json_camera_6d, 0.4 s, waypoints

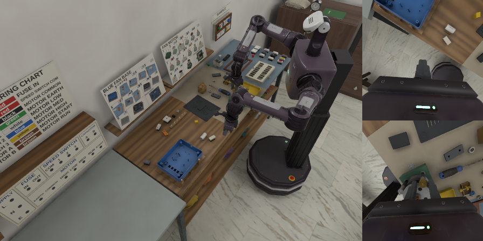R 384 -225 1882, 6 66 75, -52 -63 58, 30. L 253 74 1508, -14 67 72, 21 -69 69, 0. Base. Camera 1440, -6 -65 -76
{"right": {"position": [0.384, -0.225, 1.882], "rotation": [-0.854, 0.422, -0.303, -0.517, -0.626, 0.584], "gripper": 0.030}, "left": {"position": [0.253, 0.074, 1.508], "rotation": [-0.966, -0.254, 0.045, 0.215, -0.693, 0.688], "gripper": 0.000}, "base": [0.000, 0.000, 0.000]}

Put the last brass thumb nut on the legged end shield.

{"right": {"position": [0.381, -0.236, 1.873], "rotation": [-0.855, 0.420, -0.303, -0.515, -0.627, 0.584], "gripper": 0.030}, "left": {"position": [0.253, 0.074, 1.508], "rotation": [-0.965, -0.258, 0.039, 0.213, -0.693, 0.688], "gripper": 0.000}, "base": [0.000, 0.001, 0.001]}
